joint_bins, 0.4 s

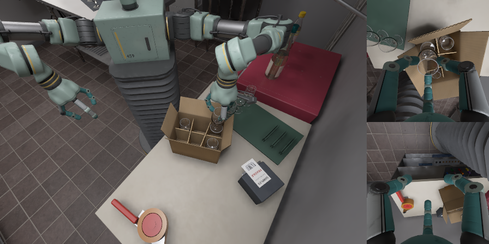R joints 129 50 -117 125 -87 81 113, 390 -184 260, 2 21 -98, -35 92 19, 75, tips 0 -45 146, 40 23 146, -39 23 146. L joints 102 61 -86 113 -123 126 4, 428 323 245, 0 0 -100, 100 -8 0, 41, tips 0 28 147, 24 -14 146, -25 -14 146. Torso joints 406. Base. Camera 800 198 754, -55 -2 -83, 5 100 -6

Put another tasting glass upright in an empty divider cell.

128 128 128 128 128 128 128 135 128 128 128 128 128 128 128 128 128 107 131 129 134 123 108 140 46 128 128 128 128 128 128 128 128 128 128 128 128 128
